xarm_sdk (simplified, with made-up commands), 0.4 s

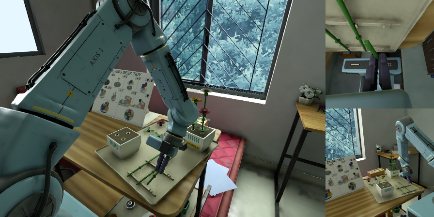R 392 -46 840, -52 12 -85, 0 -99 -14, 4. Camera 42 -266 1232, 79 47 -40, 52 -86 0
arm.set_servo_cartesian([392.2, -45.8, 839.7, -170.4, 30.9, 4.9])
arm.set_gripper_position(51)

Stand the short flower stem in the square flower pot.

arm.set_servo_cartesian([402.2, -4.5, 876.1, -145.9, 19.9, 44.9])
arm.set_gripper_position(15)
